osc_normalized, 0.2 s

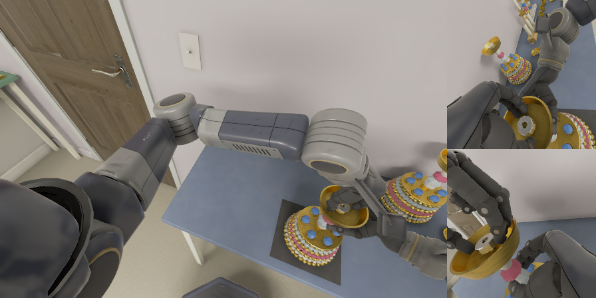R 369 -152 148, -24 88 -41, 97 26 0, 21, tips 16 29 124, 23 63 125, 7 67 125, -10 43 56, -22 42 51. L 364 -145 233, 0 1 -100, -55 83 0, 37, tips 15 -21 124, 23 -73 126, 7 -73 125, -10 -40 66, -22 -39 59. Base. Camera 105 27 628, 60 23 -76, 36 -93 0

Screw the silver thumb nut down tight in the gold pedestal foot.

[0.000, 0.000, 0.000, 0.000, 0.000, 0.000, 0.87, 0.000, 0.000, 0.000, 0.000, 0.000, 0.000, 0.000, 0.000, 0.000, 0.000, 0.000, 0.000, 0.000, 0.000, 0.000, 0.002, -0.002, 0.002, 0.001, -0.001, 0.582, 0.22, 0.000, 0.000, 0.000, 0.000, 0.000, 0.000, 0.000, 0.000, 0.000, 0.000, 0.000, 0.000, 0.000, 0.000, 0.000, 0.000, 0.000, 0.000]
